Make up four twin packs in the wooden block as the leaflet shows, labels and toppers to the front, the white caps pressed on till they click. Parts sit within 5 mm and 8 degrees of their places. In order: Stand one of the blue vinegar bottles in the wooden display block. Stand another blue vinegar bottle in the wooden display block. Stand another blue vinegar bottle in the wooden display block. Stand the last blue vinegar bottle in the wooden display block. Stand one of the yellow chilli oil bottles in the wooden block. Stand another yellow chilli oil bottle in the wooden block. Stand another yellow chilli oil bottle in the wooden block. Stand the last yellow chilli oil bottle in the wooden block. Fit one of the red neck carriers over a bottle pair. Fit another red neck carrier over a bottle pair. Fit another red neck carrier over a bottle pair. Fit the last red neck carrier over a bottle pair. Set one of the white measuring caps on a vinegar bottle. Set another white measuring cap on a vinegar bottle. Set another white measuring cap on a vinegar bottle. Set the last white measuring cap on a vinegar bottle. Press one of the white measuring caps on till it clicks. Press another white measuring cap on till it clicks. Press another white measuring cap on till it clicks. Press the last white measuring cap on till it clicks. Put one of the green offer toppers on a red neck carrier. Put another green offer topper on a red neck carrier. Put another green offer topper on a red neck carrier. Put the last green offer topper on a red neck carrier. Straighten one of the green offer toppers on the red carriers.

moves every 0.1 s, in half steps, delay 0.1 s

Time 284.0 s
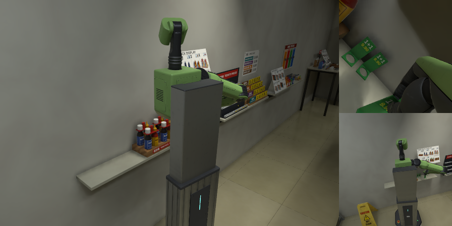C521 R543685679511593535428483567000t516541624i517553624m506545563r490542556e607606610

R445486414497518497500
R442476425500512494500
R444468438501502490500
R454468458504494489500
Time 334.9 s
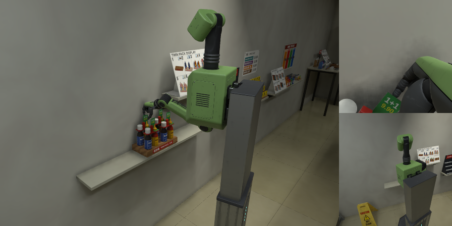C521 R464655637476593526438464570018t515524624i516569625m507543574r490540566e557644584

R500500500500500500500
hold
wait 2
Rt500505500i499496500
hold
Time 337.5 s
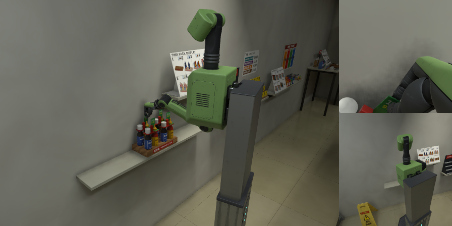C521 R464656637476593526438464570000t515540624i517552626m507544569r490540561e557644584

hold
Rm500500497r500501497
hold
Rt502511496m500500497r500501498
hold
Rm500501498r500501499
hold
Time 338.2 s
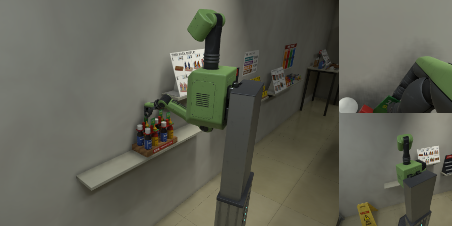C521 R464656637476593526438464570000t515540624i517552626m507544564r490542556e557644584

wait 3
R497500500499500499500
R496500499497502494500
R494500497497502494500
R496500499497502494500
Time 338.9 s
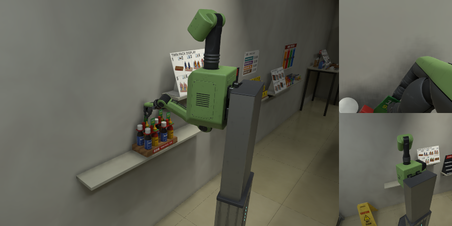C521 R463656637478594525437467571000t515540624i517552626m507545563r490542556e556644584

R497500500
hold
hold
hold
Rt501505498i500494498
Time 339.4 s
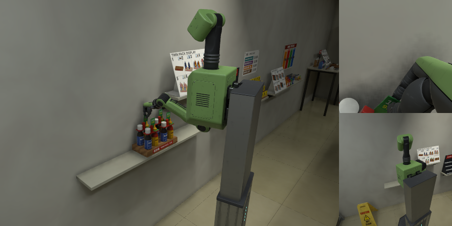C521 R463656637480595524437469571000t515540624i517552626m507545563r490542556e553644584

R500502500t501500500i500499500
R500504500t500499500i500502500
R500506500t500498500i500503500
R500508500t500496500i500506500
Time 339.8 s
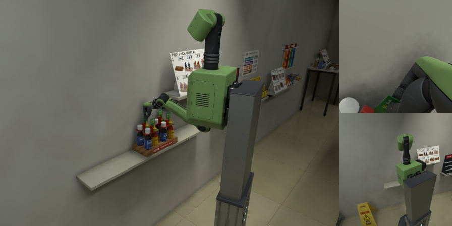C521 R463656637479595524437469571000t515539624i517553626m507545563r490542556e553644584

R500508497t500492500i499513500m500499503r500499502
R499504499500500500500t500485500i498521499m500500506r500499505
R500500500t500490500i498517499m500498507r500498506
Ri499506499m500500504r500499506
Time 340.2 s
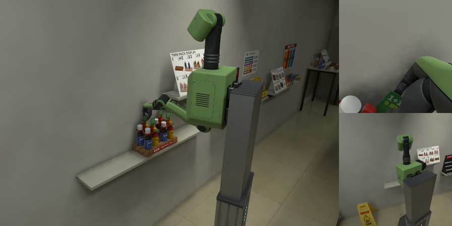C521 R463657637479595523437469571013t515528624i516567626m507544567r490541559e554644584

R500498500m500500502r500499505
R499490499m500500502
R499480499m500499503r500500502
R500474500m500499503
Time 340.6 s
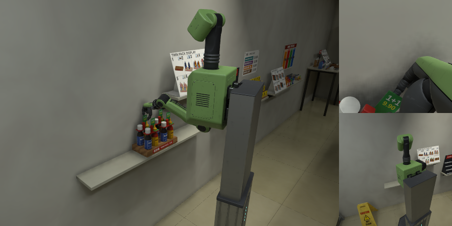C521 R463656637479595524437469571016t515525624i515569626m507543571r490540565e554644584

R501472499501502499500m500500502
R501474493501500501500
R499476483502498504500m499501501
R497484462502494510500
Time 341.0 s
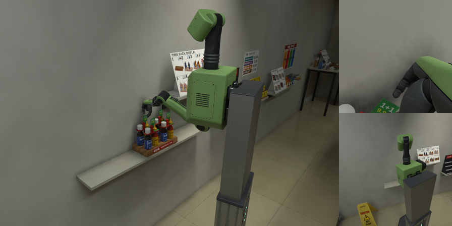C521 R463651636479595525438468571016t515525624i515569626m507543573r490540566e552643585

R499492439501488517500
R503496419501484523500
R507494406500482527500
R514494399498482528500
